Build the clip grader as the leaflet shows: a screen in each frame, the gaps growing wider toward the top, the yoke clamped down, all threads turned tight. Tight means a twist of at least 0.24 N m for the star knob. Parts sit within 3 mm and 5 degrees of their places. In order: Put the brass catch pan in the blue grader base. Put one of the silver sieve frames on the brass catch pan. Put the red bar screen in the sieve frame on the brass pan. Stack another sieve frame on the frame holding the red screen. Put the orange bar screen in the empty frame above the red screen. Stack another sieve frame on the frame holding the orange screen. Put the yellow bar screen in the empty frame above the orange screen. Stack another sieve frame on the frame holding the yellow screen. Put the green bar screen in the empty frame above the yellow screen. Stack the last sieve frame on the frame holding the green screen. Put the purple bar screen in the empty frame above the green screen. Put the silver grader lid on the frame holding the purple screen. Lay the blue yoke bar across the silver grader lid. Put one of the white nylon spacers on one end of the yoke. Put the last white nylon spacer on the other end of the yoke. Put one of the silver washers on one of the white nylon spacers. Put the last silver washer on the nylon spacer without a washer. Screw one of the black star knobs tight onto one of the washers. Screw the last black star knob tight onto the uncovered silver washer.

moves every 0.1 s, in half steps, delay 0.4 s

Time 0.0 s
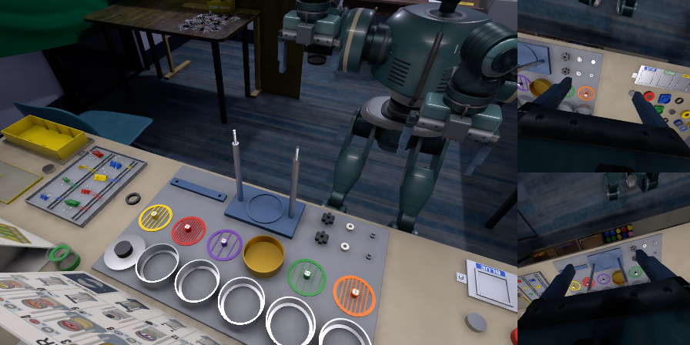C544 R529580414500600501590500456110e516530487 L585596355499600500590501456110e660553362

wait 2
R497498503500502500500
R493496505498504499500
R489496507497506500500
R484494510497508500500
R480492515496512499500e501502524
R476490519494514501500e503504531
R474490522493516499500e500508534
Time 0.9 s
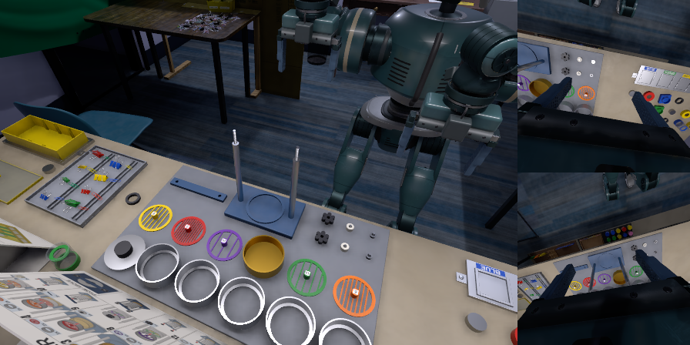C544 R528579415501600500589500454110e516531488 L585596355499600500590501456110e660553362

R472490524494518498500e498512537
R470488527493520496500e498514540
R469490531493520496500e498518543
R469492534491522495500e497522547
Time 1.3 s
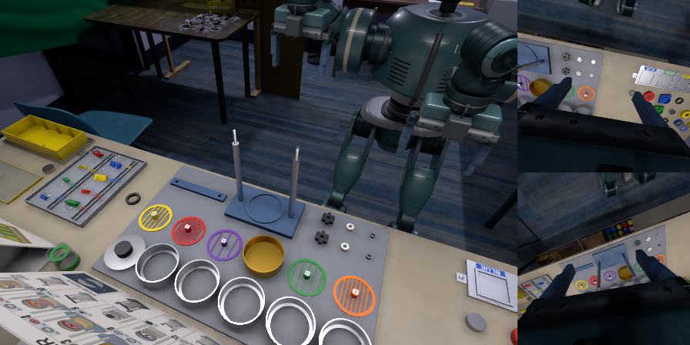C544 R524577418500600497584498446110e516532493 L585596355499600500590501456110e660553362

R468494536491524495500e496526549
R468498536491524492500e495532547
R468502536490522490500e494536545
R471504535490522490500e494542545
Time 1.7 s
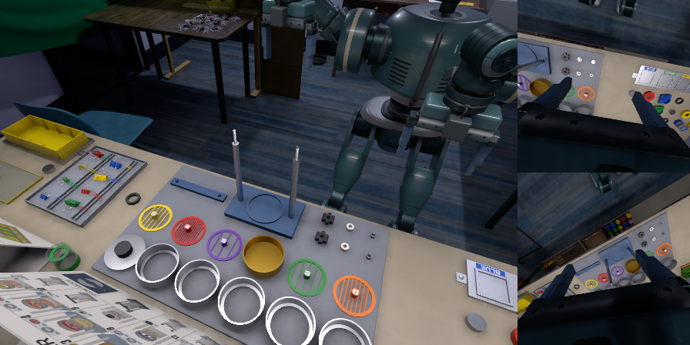C544 R518576423502600492577493436110e515535502 L585596355499600500590501456110e660553362

R475506534489524488500e493546543
R479510529489522485500e491550539
R481514526490520484500e488554534
R484520523490518484500e487558525
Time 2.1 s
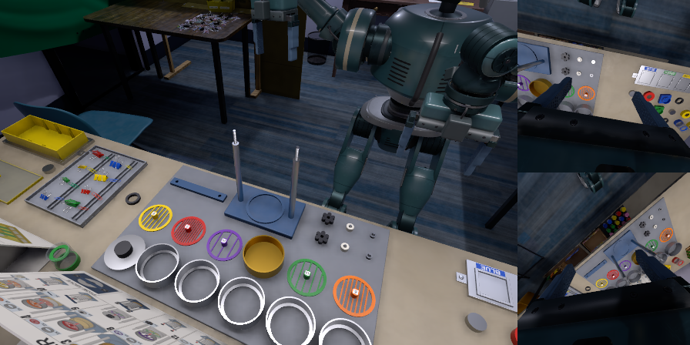C544 R511575432506598482562482424110e514542512 L585596355499600500590501456110e660553362

R490522515491516482500e486558520
R495522509493514481500e484560513
R499524502494512482500e479562501
R505524494494508482500e478562495
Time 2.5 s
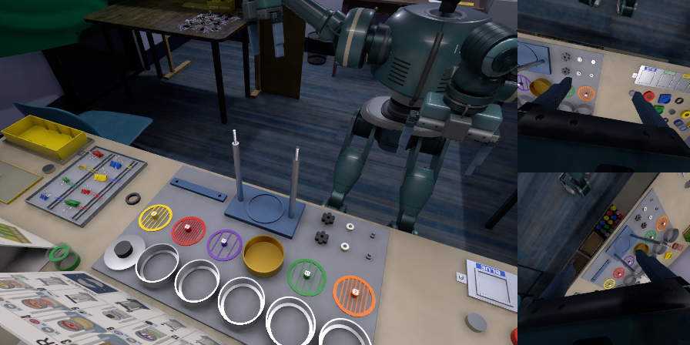C544 R507578438513595473547470417110e512553520 L585596355499600500590501456110e660553362

R510522488494506482500e479556488
R515520482497504482500e478550479
R518520478500502484500e476546472
R520518475503502484500e477538468
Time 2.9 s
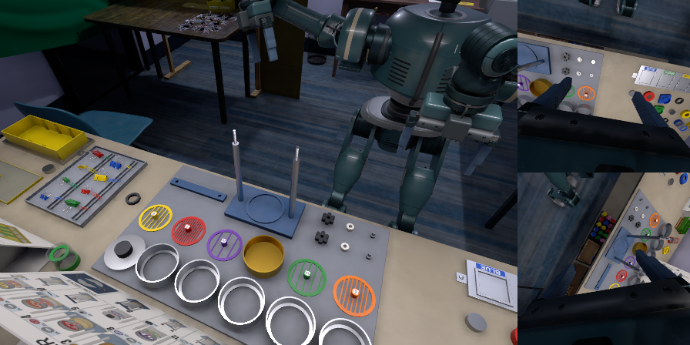C544 R506583439523591466534459415110e508566523 L585596355499600500590501456110e660553362

R525512474504502485500e478528467
R526512472506502487500
R529510472507500488500
R529506472510500490500e483510460 Le502500501
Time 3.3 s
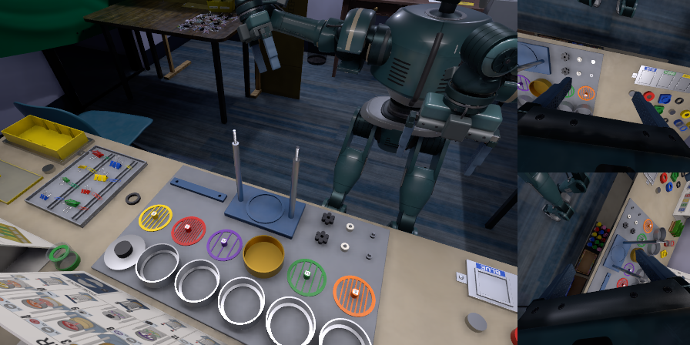C544 R509587435533587463527454415110e504577519 L585596355499600500590501456110e660553362

R530502473511500493500e486500460
R533500473513500497500e487490456
R532500474514500499500e488484459 Le500498500
R526500478513502500500e492482465
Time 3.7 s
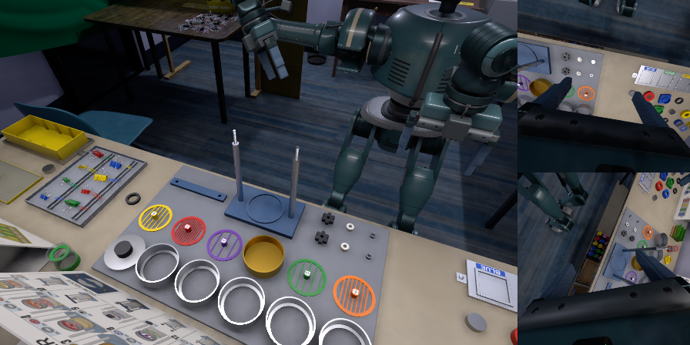C544 R515589429541585467522456413110e499582511 L585596355499600500590501456110e660553362

R525494482513504503500e494476466
R523494485515504507500e496470468
R521494487514504509500e497468472
R517494488514506509500e500464474
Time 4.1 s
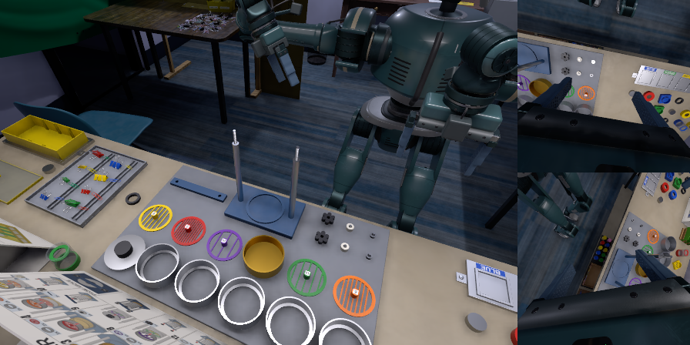C544 R521589424542587474521463409110e496581503 L585596355499600500590501456110e660553362

R514492493514508511500e502462478
R509490495513510513500e505458481
R507492498513510513500e507458488
R503492500513512513500e509458492
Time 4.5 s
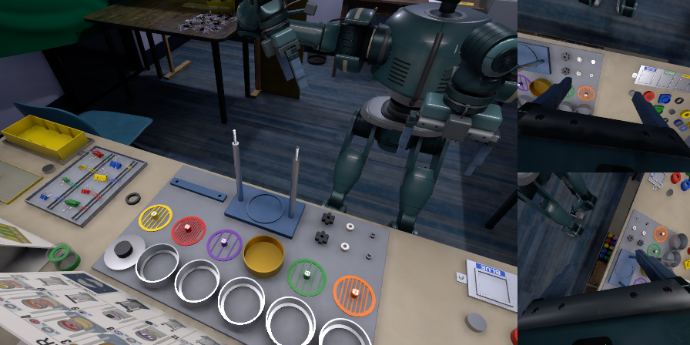C544 R525588421537591482520474406110e495575496 L585596355499600500590501456110e660553362

R500490503511512515500e511460493
R497488503508514515500e513460497
R496490505508514515500e513462500
R495490506508514512500e513464503
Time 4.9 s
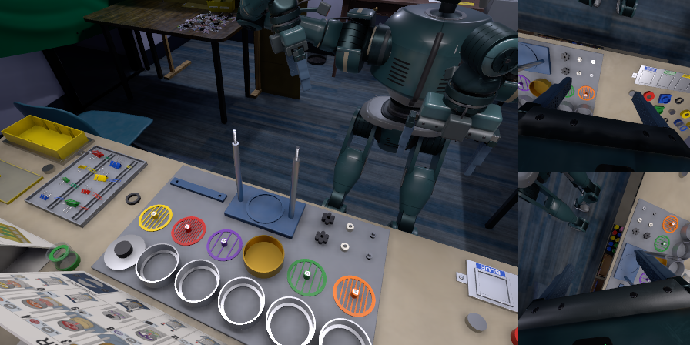C544 R528586420527596490514486402110e496567492 L585596355499600500590501456110e660553362

R494490508508514512500e513466503
R491490508505514512500e513470506
R491490508504514511500e513474506
R491490508504512508500e512478507
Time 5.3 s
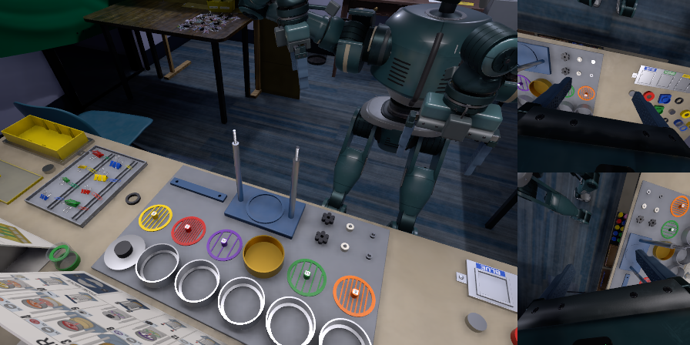C544 R527584421515599495505494400110e499558491 L585596355499600500590501456110e660553362

R492492506504510508500e513478506
R494492508504510508500e511482506
R494492508502510507500e509484505
R495494506502508504500e508486506
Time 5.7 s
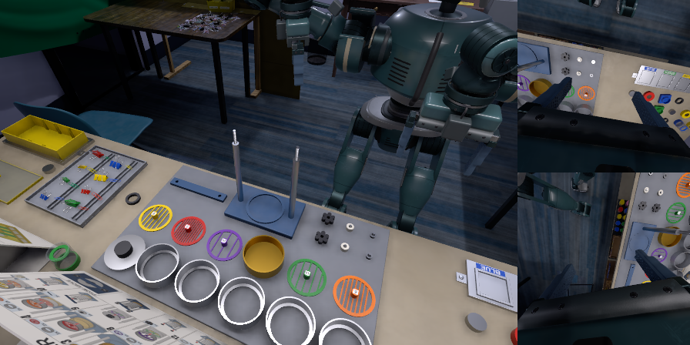C544 R525582422508600497496498400110e502552493 L585596355499600500590501456110e660553362

R496498505502504504500
R497498503
R499498502502502501500
hold
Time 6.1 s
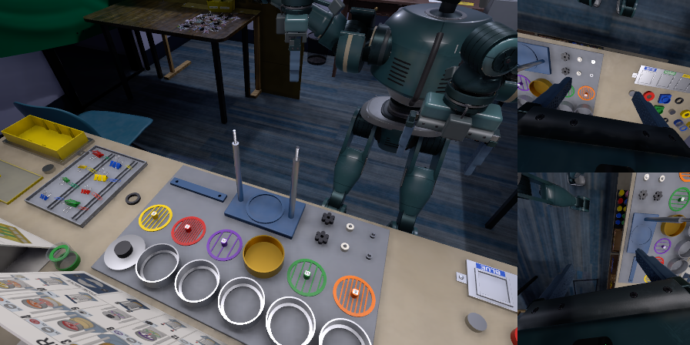C544 R524580424501600499487499401110e504548494 L585595355499600500590501456110e660553362

hold
hold
B500499500
B502497500
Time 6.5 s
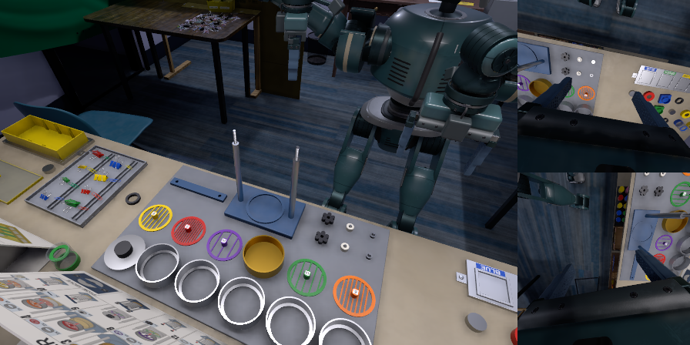C544 R523580425500600500486500401110e505547494 L585596355499600500590501456110e660553362

B504493501
R498502499 B506488501
B507484501
B509480501
B511477502
B513474502
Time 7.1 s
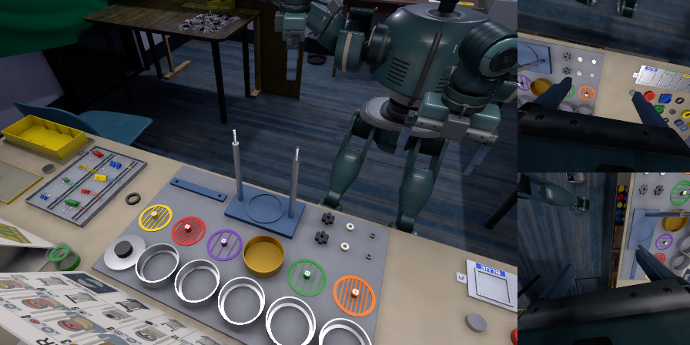C544 R522579424500600500486500401110e503547494 L584596355499600500590501456110e658553362

B514470502
B516467502
B517466503
B517464503
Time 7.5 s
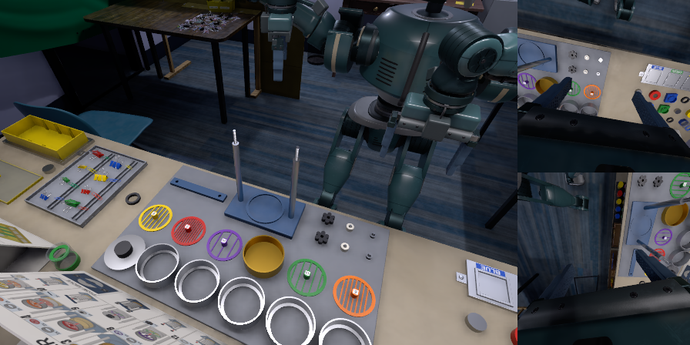C544 R513580424500600500486500401110e494547494 L575596355499600500590501456110e650553362

B518463503
B519461502
B519461502
B519461503
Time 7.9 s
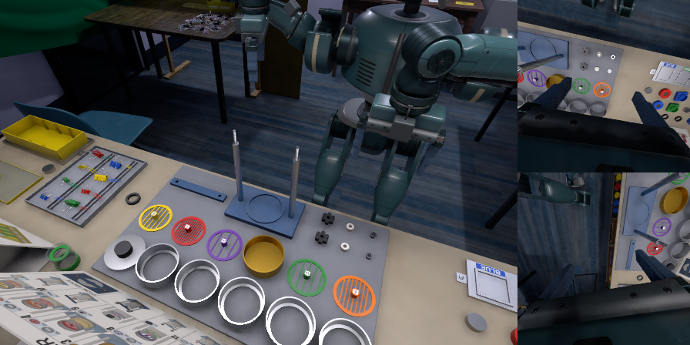C544 R500580424500600500487500401110e479547493 L563595355499600500590501457110e636553362

B518462503
B518462503
B518463503
B517465503
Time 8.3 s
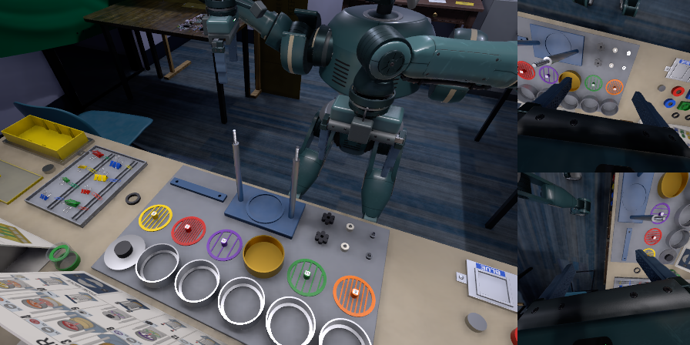C544 R480580422500600500487500401110e461547492 L543596354499600500590501457110e618553362

B515468502
B514470502
B513473502
B512476502
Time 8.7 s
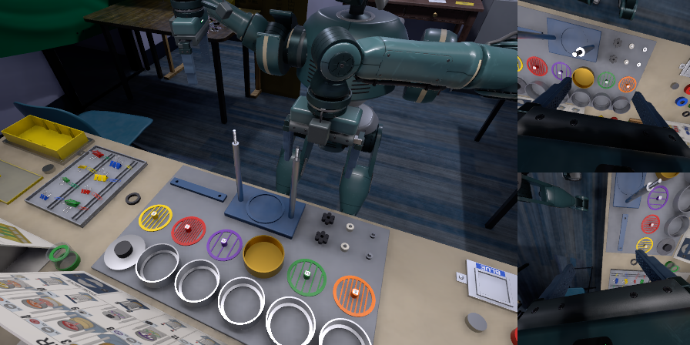C544 R463580421500600500488500401110e442547490 L526596354499600500591501458110e601553362

B510480501
B508483501
B506487501
B504491501
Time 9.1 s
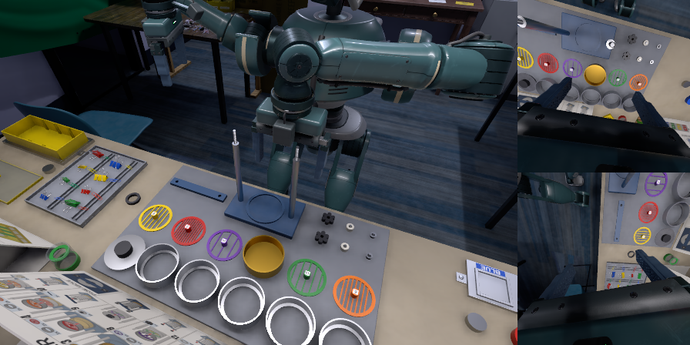C544 R449580420500600500489500401110e428547489 L513596354499600500591501459110e588553362

hold
hold
R504500498500500500460 L504500498500500500460
R508510491500496500460e496504489 L509498489500494500460
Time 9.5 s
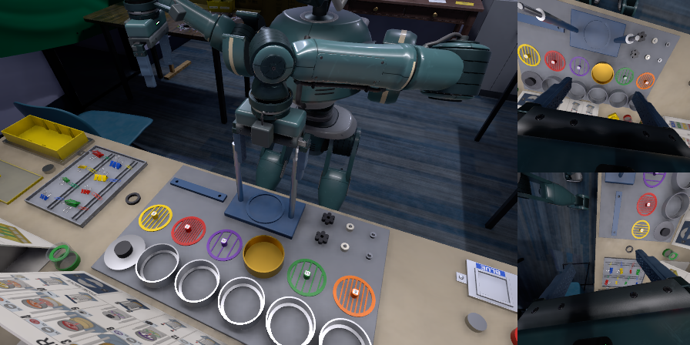C544 R441580420500600500489500401110e419547489 L505596353499600500591501459110e580553362

R515524479500492500460e492508475 L518496476500488500460
R530540457500484500460 L535490454500480500460
R544556440500478500460 L551486436500472500460
R551566433500474500460 L561484423500466500460
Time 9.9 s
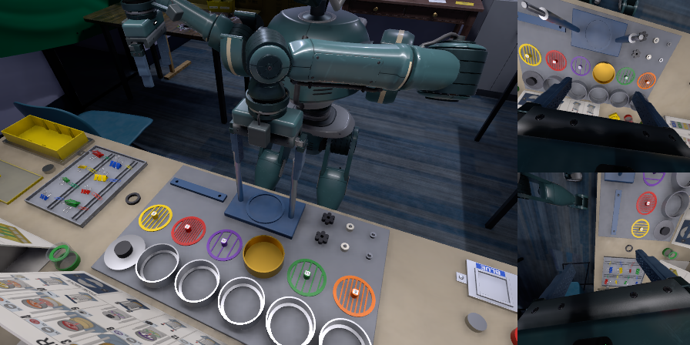C544 R440580420500600500489500401107e419546489 L504596353499600500591501459108e579553362

R552568431499474502460 L562486422500466500460
R550568430499474502462e517488420 L561488423500464500462
R552568428499472502500e522490417 L558494426500464500500
R553570427498472499500e523500413 L551506433500464500500
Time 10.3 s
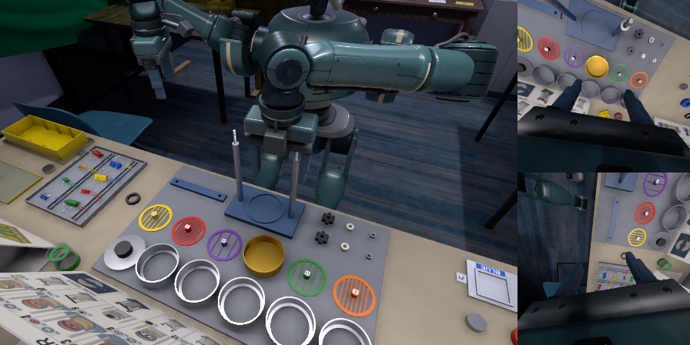C544 R446588412500600501500501400071e418546480 L511594344499600500596501473072e584553362

R552570428498472499500e527506411 L538522441498464499500
R552570428498474499500 L528544450498464499500
R552568428499474502500 L519560461500464500500
R552568428499472502500 L510578469500464500500
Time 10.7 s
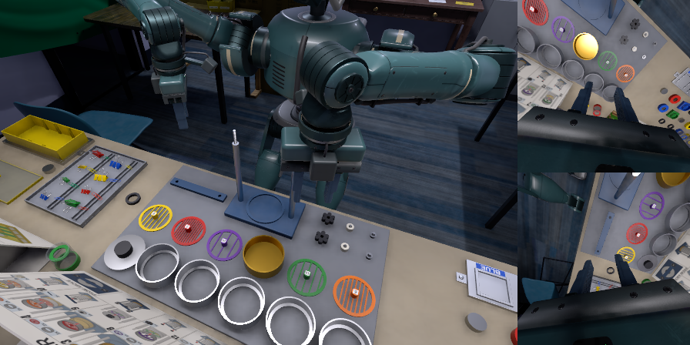C544 R457602397499600501520501402035e421544463 L524591328499600500600501498036e590554361

R552568428497472500500 L504590477500464500500
R550570430498474499500 L497598482500466500500e499536489
R552570428498474499500 L497600482500464500500e495536491
R552568428499474502500 L496600483500464500500
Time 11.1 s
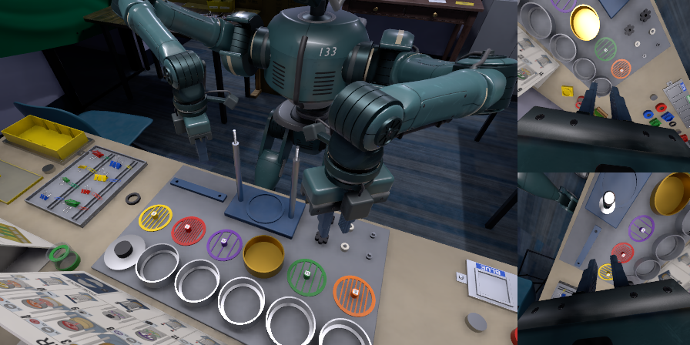C544 R466615384500600501536501407024e428546443 L530597318499600500598501521025e592558359

R549568429499472502500 L496600483498466499500
R549566429497472500500e564552436 L496596483498466499500
R546564435497476500500 L497590485500468500500
R535548448499482502500 L498568490499476502500
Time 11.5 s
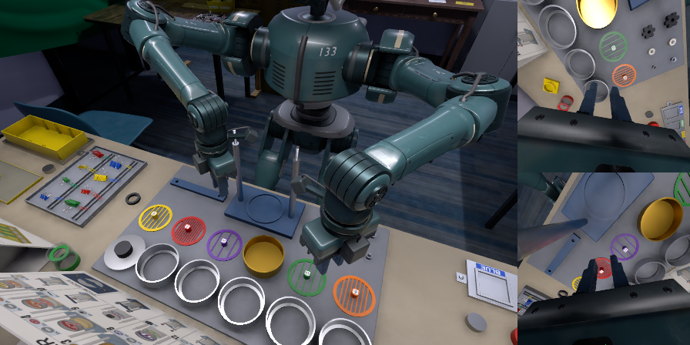C544 R479632368500600501556501417024e437555426 L530619312499600500587501549025e592566357

R522530467499488502500 L498544496499486502500
R508514484497494500500 L500520500500492500500
hold
R498500499
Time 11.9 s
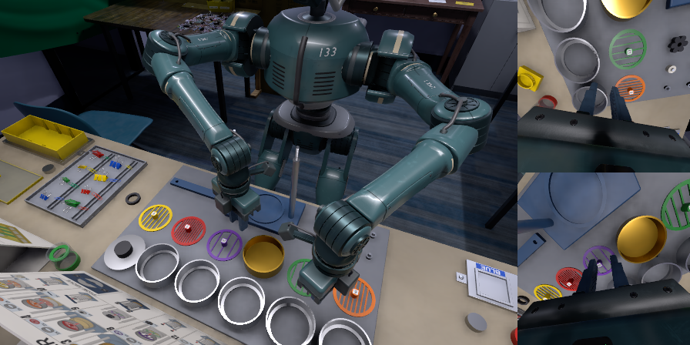C544 R490646353499600501571501430024e450566412 L530640308500600500572500570025e589576355

R500498500500500500500
hold
hold
hold
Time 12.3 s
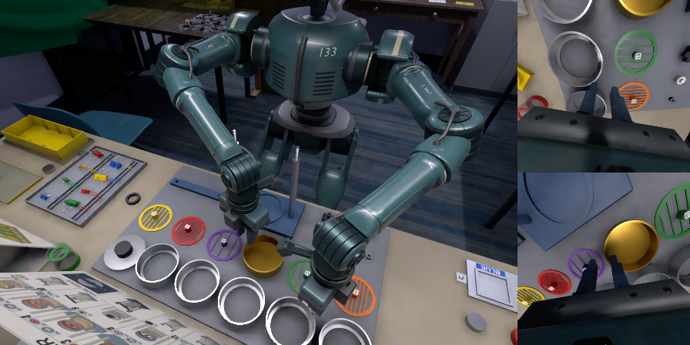C544 R493651349499600500575501434024e455571409 L530646308499600500566500575025e588579355

hold
hold
R498500499
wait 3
R504510501
R510522500500498500488
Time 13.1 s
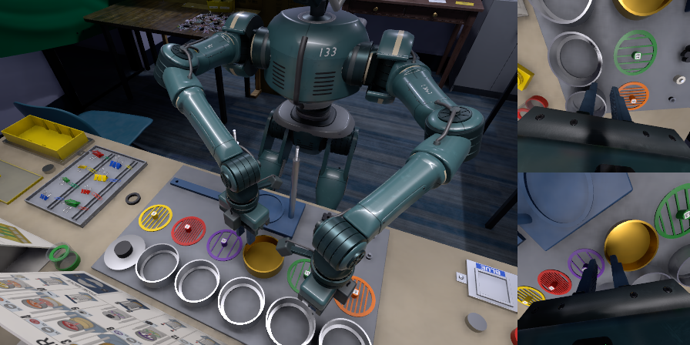C544 R493650349499600500575501434024e455571409 L530646308499600500567500575025e588579355

R510534500
R506538499
R503534500
R500522500
R500510500
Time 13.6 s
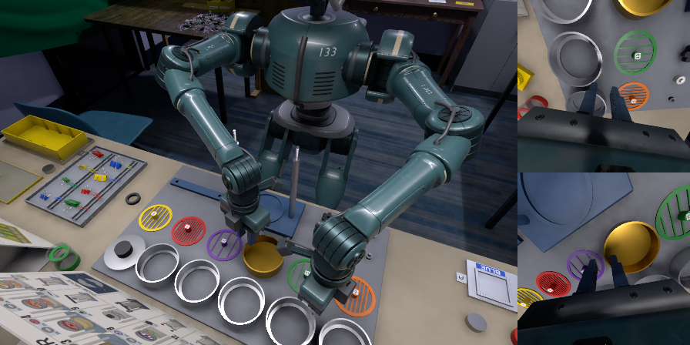C544 R494653349499600501575501434024e455572408 L530646308499600500567500575025e588579355

hold
hold
R500500500500500500488
hold
